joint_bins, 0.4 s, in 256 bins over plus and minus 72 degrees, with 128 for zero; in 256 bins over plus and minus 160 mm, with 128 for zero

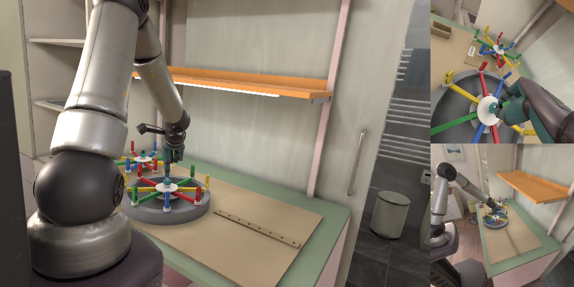R joints -31 35 -16 104 77 23 -89, 547 221 127, 0 2 -100, 76 65 1, 3, tips 16 33 124, 17 57 126, 6 45 63, -10 43 56, -22 42 51. Torso joints 725. Base. Camera -179 -339 483, 86 45 -26, 48 -87 8

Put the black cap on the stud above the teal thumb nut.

128 130 130 128 131 125 125 0 128 128 128 128 128 128 128 128 128 128 128 128 128 128 128 128 128 128 128
